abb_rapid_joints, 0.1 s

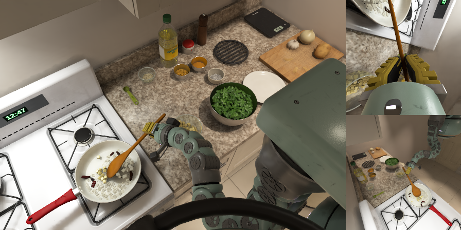R joints -1 -4 -26 33 -10 -22 21, 628 87 178, 79 25 -56, 43 42 80, 5. Torso joints 838. Camera 225 259 935, 46 -30 -84, -58 -81 -2
MoveAbsJ [-0.9,-4.1,-26.0,32.6,-9.5,-22.1,21.5], vmax, fine, tool0;
g_MoveTo 5.5;
Set_torso [837.7];

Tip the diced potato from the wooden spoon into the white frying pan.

MoveAbsJ [-0.9,-4.1,-26.0,32.6,-9.4,-22.1,21.5], vmax, fine, tool0;
g_MoveTo 0.2;
